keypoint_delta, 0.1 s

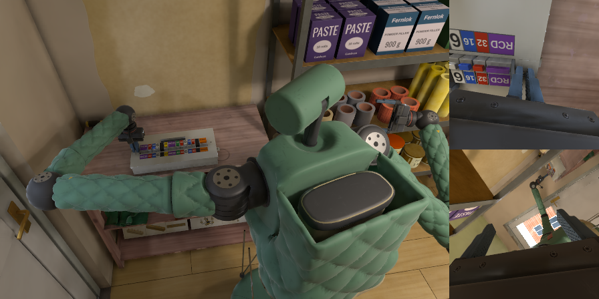R 614 866 1056, -99 -5 13, -10 92 -37, 110. L -446 1072 1080, 0 100 0, -100 0 -2, 7. Base. Camera 1139, -2 71 71, 100 2 0

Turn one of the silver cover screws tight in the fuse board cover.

R500500500 L500501500507499500493499500 B500500500
